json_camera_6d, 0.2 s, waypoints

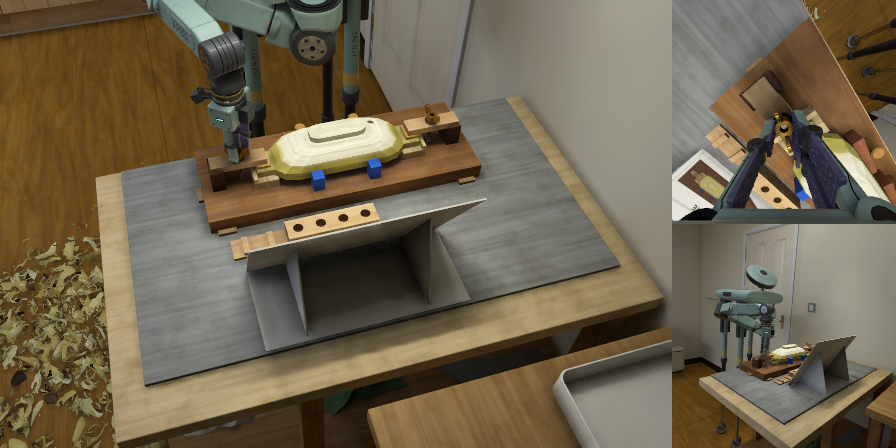R -212 -159 1394, -1 63 78, 38 -72 58, 20. Base. Camera 1120, 1 -63 -78
{"arm": {"position": [-0.212, -0.159, 1.394], "rotation": [-0.924, -0.301, 0.236, 0.383, -0.718, 0.581], "gripper": 0.020}, "base": [0.000, 0.000, 0.000]}

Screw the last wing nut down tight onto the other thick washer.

{"arm": {"position": [-0.214, -0.160, 1.393], "rotation": [-0.978, -0.166, 0.126, 0.208, -0.761, 0.614], "gripper": 0.060}, "base": [0.000, 0.000, 0.000]}
